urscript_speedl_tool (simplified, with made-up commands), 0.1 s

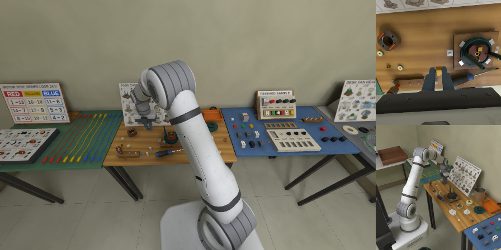R -230 580 552, 0 100 0, 100 0 5, 13. Base. Camera 710, 0 71 71, 100 0 0

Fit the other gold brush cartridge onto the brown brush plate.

speedl(in_tool([0.016, 0.110, -0.084, 0.00, -0.01, 1.40]), a=5)
rq_move(254)
set_base([0.000, 0.000, 0.00])
